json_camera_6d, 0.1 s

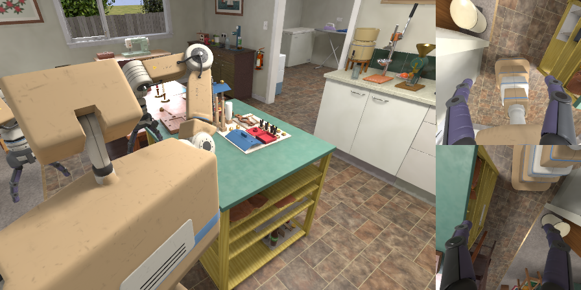R -276 12 916, 2 85 53, -60 43 -67, 126, tips 0 -74 146, 0 74 147. L -562 128 759, 2 85 53, 60 -43 67, 126, tips 0 75 146, 0 -74 147. Base. Camera 768, -2 -85 -53
{"right": {"position": [-0.276, 0.012, 0.916], "rotation": [0.801, 0.307, -0.514, -0.598, 0.434, -0.674], "gripper": 0.126, "thumb": [0.000, -0.074, 0.146], "index": [0.000, 0.074, 0.147]}, "left": {"position": [-0.562, 0.128, 0.759], "rotation": [-0.801, -0.307, 0.514, 0.599, -0.433, 0.674], "gripper": 0.126, "thumb": [0.000, 0.075, 0.146], "index": [0.000, -0.074, 0.147]}, "base": [0.000, 0.000, 0.000]}

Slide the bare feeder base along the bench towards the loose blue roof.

{"right": {"position": [-0.276, 0.012, 0.916], "rotation": [0.801, 0.306, -0.514, -0.598, 0.433, -0.674], "gripper": 0.126, "thumb": [0.000, -0.074, 0.146], "index": [0.000, 0.074, 0.147]}, "left": {"position": [-0.562, 0.127, 0.759], "rotation": [-0.801, -0.307, 0.514, 0.598, -0.432, 0.674], "gripper": 0.126, "thumb": [0.000, 0.075, 0.146], "index": [0.000, -0.074, 0.147]}, "base": [0.038, -0.006, -0.024]}
